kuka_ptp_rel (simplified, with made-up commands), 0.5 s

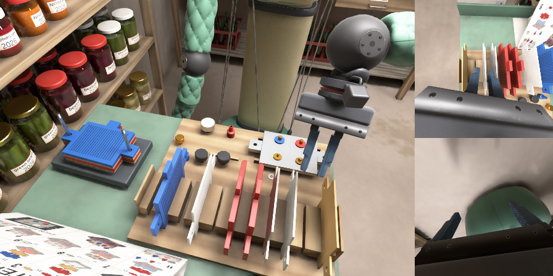R joints 23 -4 126 29 105 48 8, 267 -297 199, -36 34 -87, -87 -46 18, 110. L joints 72 54 -85 118 44 -72 -117, 779 224 1047, 57 -1 -82, -10 -99 -6, 19. Torso joints 815. Base. Camera 1115 158 1441, -62 -25 -74, -37 93 -1

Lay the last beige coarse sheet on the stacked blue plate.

R: PTP_REL {A1 0.24, A2 -0.23, A3 0.16, A4 0.70, A5 0.19, A6 0.11, A7 -0.51}
L: PTP_REL {A1 -2.21, A2 1.77, A3 0.60, A4 -5.12, A5 4.22, A6 0.40, A7 4.40}
SET_torso({t1 -1.3})
